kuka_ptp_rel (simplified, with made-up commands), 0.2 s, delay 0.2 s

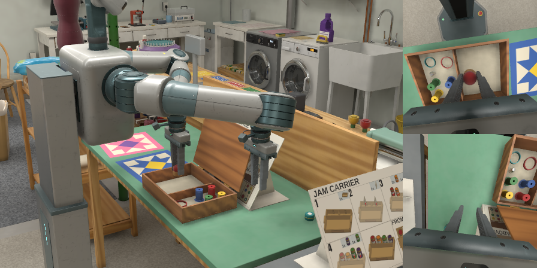R joints 89 55 -110 118 -101 72 -115, 510 -296 143, 0 0 -100, 0 100 0, 39. L joints 85 13 -115 131 68 -75 123, 351 22 114, 0 1 -100, -1 100 1, 40. Torso joints 809. Base. Camera -477 -1597 913, 47 81 -34, 87 -50 0

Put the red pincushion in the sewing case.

R: PTP_REL {A1 0.07, A2 -0.02, A3 0.03, A4 0.02, A5 0.07, A6 0.07, A7 0.02}
L: PTP_REL {A1 -1.54, A2 -4.46, A3 -0.39, A4 -3.92, A5 -0.14, A6 0.52, A7 0.47}
L: GRIP(34.4)
